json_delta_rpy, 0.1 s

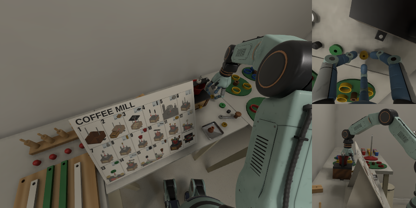R 533 -142 33, 0 0 -100, 98 21 0, 35, tips 0 -27 146, 22 13 146, -22 13 146. Camera 52 209 557, 61 0 -79, -1 -100 0

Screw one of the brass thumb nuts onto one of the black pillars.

{"arm": {"position": {"x": 0.0, "y": 0.0, "z": -2.1}, "grip": 0.26, "thumb": {"thumb_x": 0.0, "thumb_y": 2.2, "thumb_z": 0.4}, "index": {"index_x": -2.2, "index_y": -1.4, "index_z": 0.3}, "middle": {"middle_x": 2.2, "middle_y": -1.4, "middle_z": 0.3}}}
